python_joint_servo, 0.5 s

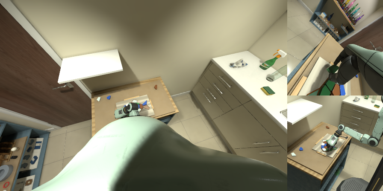R joints -3 -6 101 38 -82 -93, 444 144 91, 22 2 -98, -1 100 1, 22, tips 20 27 148, 20 82 150, 8 54 75, -13 52 67. Torso joints 800. Base. Camera 97 -11 986, 52 -9 -85, -17 -99 0
arm.servo_j([-0.053, -0.113, 1.769, 0.656, -1.438, -1.616])
arm.gripper.move(0.022)
arm.move_thumb(0.020, 0.027, 0.148)
arm.move_index(0.020, 0.082, 0.150)
arm.move_middle(0.008, 0.054, 0.075)
arm.move_ring(-0.013, 0.052, 0.067)
torso.move(0.800)
base.move(0.000, 0.000, 0.000)

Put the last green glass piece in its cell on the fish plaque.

arm.servo_j([0.191, 0.044, 1.592, 0.641, -1.881, -2.212])
arm.gripper.move(0.007)
arm.move_thumb(0.020, 0.034, 0.147)
arm.move_index(0.021, 0.075, 0.149)
arm.move_middle(0.008, 0.054, 0.076)
